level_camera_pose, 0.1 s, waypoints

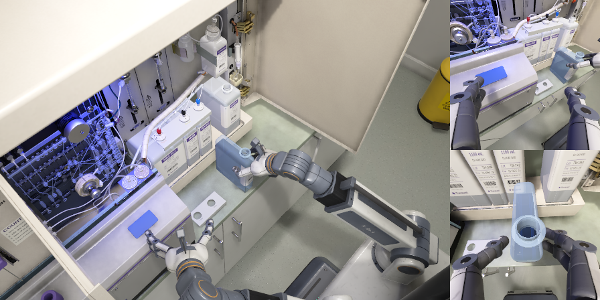R 44 1055 662, -52 70 49, 69 1 72, 53, tips 0 -35 145, 12 35 146, -12 35 146. L -121 913 377, -25 55 80, 96 5 27, 126, tips 0 75 145, 12 -74 147, -12 -74 147. Camera 1208, -1 83 56, 100 1 0
R511764415448570549569501572053t500500500i500500500m500500500 L470728344475555580596505527126t500500500i500500500m500500500

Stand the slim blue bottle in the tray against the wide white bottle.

R511764416449570550570500572060t500496501i500503501m500503501
